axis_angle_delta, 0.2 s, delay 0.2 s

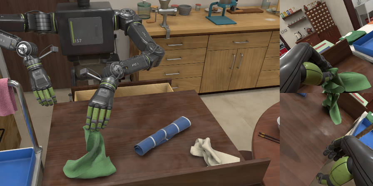R 433 -172 886, -6 15 -99, 96 27 -1, 44, tips 15 17 124, 21 76 125, 4 76 125, -13 77 121, -27 79 109. L 709 -16 936, 42 -34 -84, -84 19 -50, 0, tips 15 -36 126, 21 -51 126, 3 -50 127, -13 -47 122, -27 -49 109. Base. Camera 1383 11 1496, -82 17 -54, 20 98 1

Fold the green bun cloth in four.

right position: 0.0 0.0 0.0; rotation: -1.00 0.00 -0.03 0.1; gripper: 4.4; thumb: 0.0 0.0 0.0; middle: 0.0 0.0 0.0; ring: 0.0 0.0 0.0; little: 0.0 0.0 0.0
left position: -0.9 1.7 2.3; rotation: 0.01 0.91 0.41 3.6; gripper: 0.0; thumb: 0.2 -1.7 -0.5; index: -0.1 0.7 -0.2; middle: 0.1 0.7 -0.3; ring: 0.0 0.0 0.0; little: 0.0 0.0 0.0
base: 0.0 0.0 0.0
